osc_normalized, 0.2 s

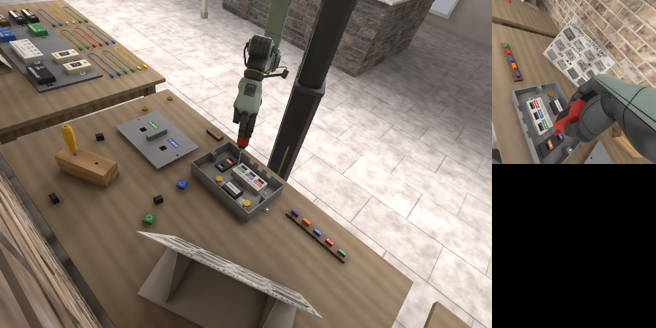R 61 388 230, 1 -1 -100, -4 100 -1, 36, tips 18 27 149, 31 81 150, 9 83 150, -14 51 67. Base. Camera -19 1152 835, 5 -70 -71, -96 -24 17

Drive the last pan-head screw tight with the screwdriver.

[0.047, -0.026, -0.100, -0.004, 0.001, -0.034, 0.64, 0.000, 0.000, 0.000, 0.000, 0.000, 0.000, 0.000, 0.000, 0.000, 0.000, 0.000, 0.000, 0.000, 0.000, 0.000]
